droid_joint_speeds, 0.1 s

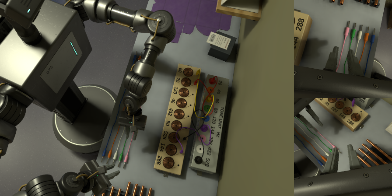R joints 112 68 -100 127 -54 8 89, 492 -276 216, 37 51 -77, 88 -45 13, 22. L joints 100 4 -103 102 -47 -4 111, 479 -117 116, 12 -51 -86, -98 -22 0, 22. Torso joints 669. Base. Camera 630 -284 1138, -15 33 -93, 91 42 0

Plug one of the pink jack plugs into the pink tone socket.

[-0.01, 0.00, 0.00, 0.00, 0.00, -0.01, 0.00, 0.80, -0.31, -0.62, -0.12, -0.88, 0.10, 0.12, -0.37, 0.80, 0.003, 0.000, 0.000, 0.00]
